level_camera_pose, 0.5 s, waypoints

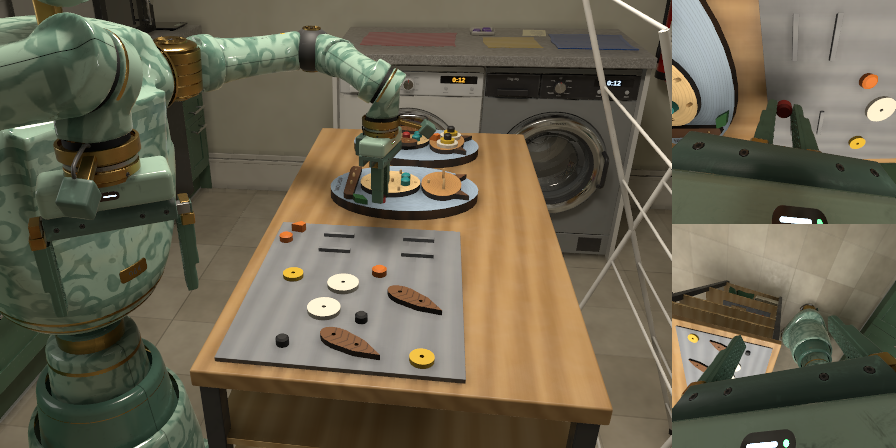R -207 327 513, 0 100 0, -94 0 -35, 110. L 76 498 1102, 0 100 -1, -38 -1 -92, 20. Base. Camera 594, -1 45 89, 100 2 0
R448582378500600500406500465110 L519624526500600499462499408020 B500500500

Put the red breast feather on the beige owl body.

L528625568501600500467500406000
